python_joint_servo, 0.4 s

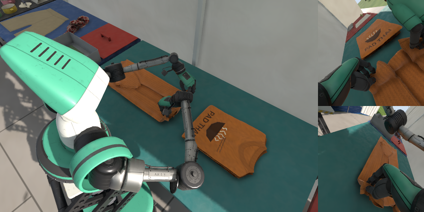R joints 75 35 -63 102 95 -78 -43, 451 -10 63, 0 -2 -100, -23 97 -2, 1, tips 14 34 124, 21 50 126, 4 51 126, -13 49 122, -28 49 109. L joints 80 20 -55 62 85 -75 -45, 638 43 59, 0 -2 -100, -24 97 -2, 1, tips 17 -42 123, 28 -57 124, 3 -58 125, -12 -54 122, -27 -54 109. Torso joints 179. Base. Camera 102 -537 902, 32 55 -77, 83 -56 -5
right.servo_j([1.314, 0.608, -1.101, 1.780, 1.660, -1.360, -0.752])
right.gripper.move(0.001)
right.move_thumb(0.014, 0.034, 0.124)
right.move_index(0.021, 0.050, 0.126)
right.move_middle(0.004, 0.051, 0.126)
right.move_ring(-0.013, 0.049, 0.122)
right.move_little(-0.028, 0.049, 0.109)
left.servo_j([1.393, 0.355, -0.958, 1.079, 1.483, -1.303, -0.790])
left.gripper.move(0.001)
left.move_thumb(0.017, -0.042, 0.123)
left.move_index(0.028, -0.057, 0.124)
left.move_middle(0.003, -0.058, 0.125)
left.move_ring(-0.012, -0.054, 0.122)
left.move_little(-0.027, -0.054, 0.109)
torso.move(0.179)
base.move(0.000, 0.000, 0.000)

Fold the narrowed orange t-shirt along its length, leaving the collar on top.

right.servo_j([1.383, 0.523, -1.099, 1.778, 1.651, -1.397, -0.645])
right.gripper.move(0.000)
right.move_thumb(0.021, 0.078, 0.099)
right.move_index(0.018, 0.024, 0.111)
right.move_middle(0.005, 0.036, 0.118)
right.move_ring(-0.012, 0.047, 0.121)
left.servo_j([1.401, 0.437, -0.902, 1.153, 1.528, -1.362, -0.787])
left.gripper.move(0.000)
left.move_thumb(0.021, -0.079, 0.100)
left.move_index(0.020, -0.039, 0.116)
left.move_middle(0.004, -0.044, 0.119)
left.move_ring(-0.012, -0.053, 0.122)
left.move_little(-0.027, -0.055, 0.109)
